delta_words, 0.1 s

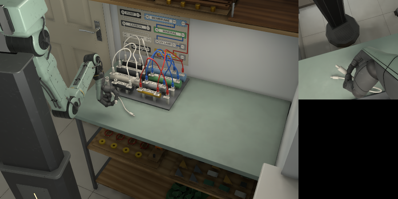R -226 1152 1349, 78 63 1, -60 74 -30, 0, tips 22 47 130, 25 65 130, 8 54 75, -13 51 67. Base. Camera 1249, -3 65 76, 100 4 0

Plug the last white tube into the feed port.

R left 3 up 14 away 1 tipaway 4 cw 5 tipright 7t501512493i502490494m500500500r500499501 B500500500
